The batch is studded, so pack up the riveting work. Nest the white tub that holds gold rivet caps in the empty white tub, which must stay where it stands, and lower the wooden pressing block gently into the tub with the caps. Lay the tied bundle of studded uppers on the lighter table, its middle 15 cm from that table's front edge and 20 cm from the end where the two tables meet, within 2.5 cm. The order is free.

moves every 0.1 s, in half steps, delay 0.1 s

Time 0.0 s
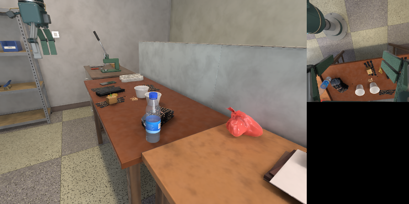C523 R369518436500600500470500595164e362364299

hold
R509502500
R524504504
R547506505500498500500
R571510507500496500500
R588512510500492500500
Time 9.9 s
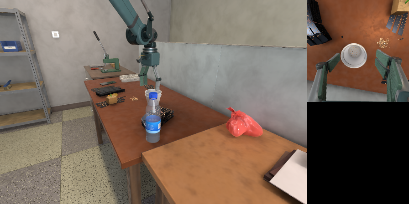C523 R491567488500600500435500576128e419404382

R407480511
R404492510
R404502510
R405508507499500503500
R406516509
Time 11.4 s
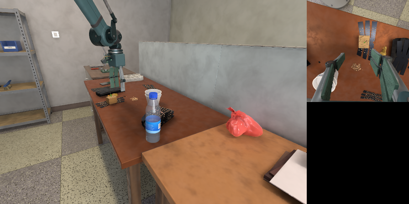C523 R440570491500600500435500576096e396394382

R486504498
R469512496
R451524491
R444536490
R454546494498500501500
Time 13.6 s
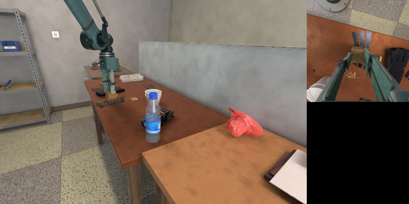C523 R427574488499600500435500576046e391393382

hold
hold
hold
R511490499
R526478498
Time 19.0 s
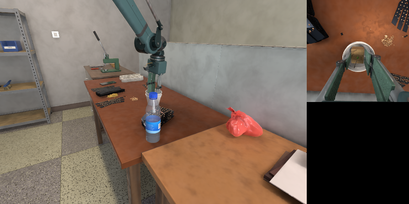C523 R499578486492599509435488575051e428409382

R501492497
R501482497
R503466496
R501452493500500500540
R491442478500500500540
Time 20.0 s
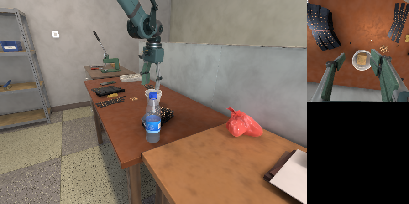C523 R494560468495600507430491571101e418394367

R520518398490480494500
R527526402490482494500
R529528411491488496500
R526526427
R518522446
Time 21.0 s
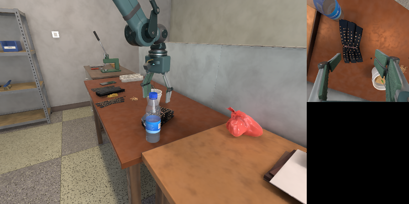C523 R502568436500600501420499560122e421389356

hold
hold
R502506490
R504516480
R508532471
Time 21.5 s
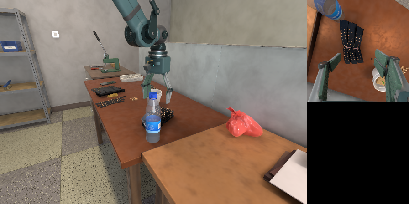C523 R503569434500600500420500560122e421389356

R510546466
R508560471497500499500
R504566480
R502558490
R502544495498500501460
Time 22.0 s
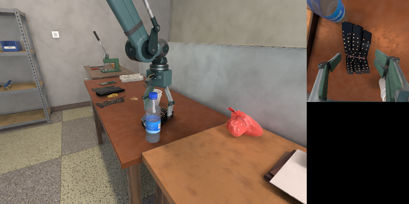C523 R504584427501600500420500560122e428394359

R500532500498500501460
R501522502500500500460
R498510501
R500504500
R500500500500500500462
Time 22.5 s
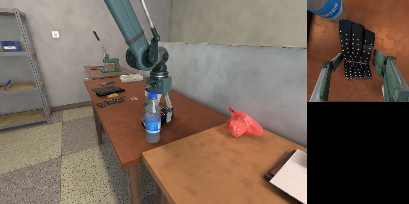C523 R504591427501600500420500560102e433399363

hold
hold
hold
hold
R504486504
R512470510
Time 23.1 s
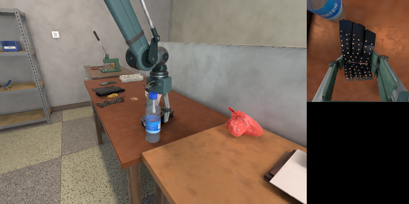C523 R504591427501600500420500560083e433399363

R530454505
R551446499500500500500
R572446482
R582454468
R585464451
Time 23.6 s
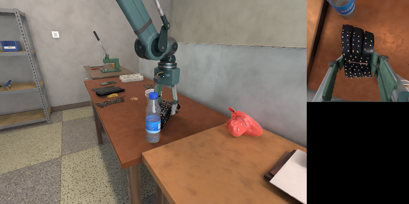C523 R516579427499600499420500560083e432396357

R579472440
R569476427
R559478417
R545482408
R533486401
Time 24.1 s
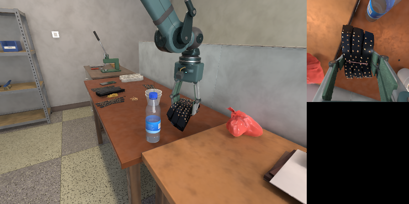C523 R536572409499600501420499560083e438395347

R524490396
R517494395497500499500
R510496394
R505498394
R503502395
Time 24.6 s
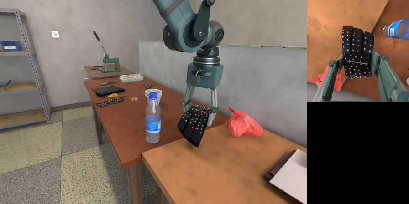C523 R543570381500600501420499560083e439390333

R503506395
R502510394
R502516396
R501524399
R500532406
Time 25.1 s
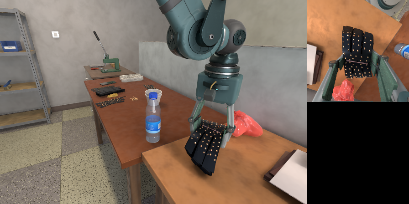C523 R544573352500600502420499560083e440388321

R500536428
R498536452
R498530474
R498524487498500501500
R500518496
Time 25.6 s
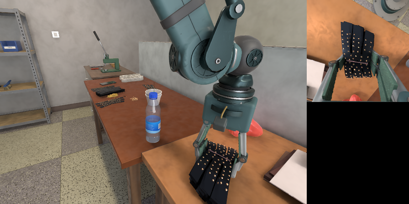C523 R544582335500600500420500560083e447392315

R498516496
R499510498
hold
hold
R500498500500500500500
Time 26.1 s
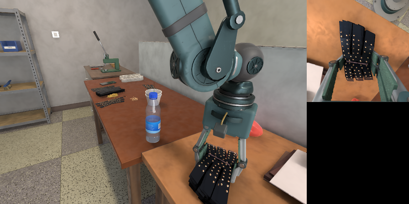C523 R544585335499600501420499560083e449394315

hold
hold
hold
R500500500500500500530
hold
hold
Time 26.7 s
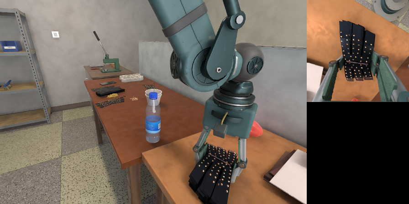C523 R544585335499600500420499560083e449394316

hold
hold
hold
R500496500
R500484500499500498500
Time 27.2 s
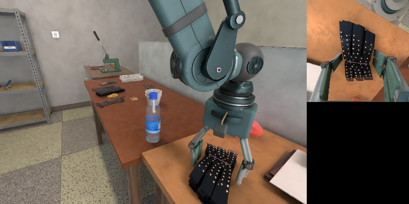C523 R544585335499600500420499560113e449394316

R499464498
R499436498
R500418500
R498414501
R498424501
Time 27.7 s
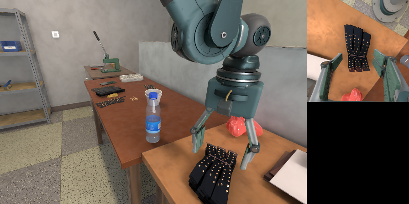C523 R544569334499600500420500560113e440387314

R500446500
R501470502
R500488500
R500496500
hold
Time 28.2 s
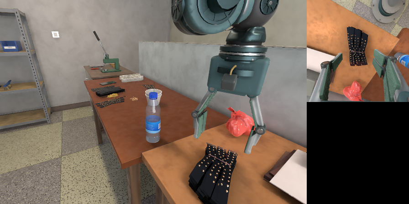C523 R544559334500600500420500560113e430381312

hold
hold
hold
hold
hold
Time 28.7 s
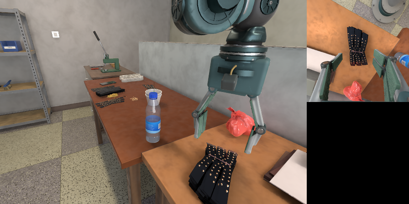C523 R544559334500600500420500560113e430381312

hold
hold
hold
hold
hold
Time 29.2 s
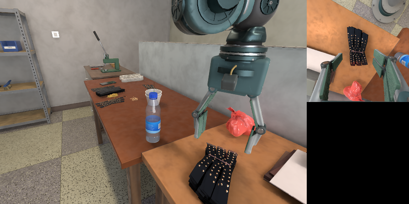C523 R544559334500600500420500560113e430381312

done
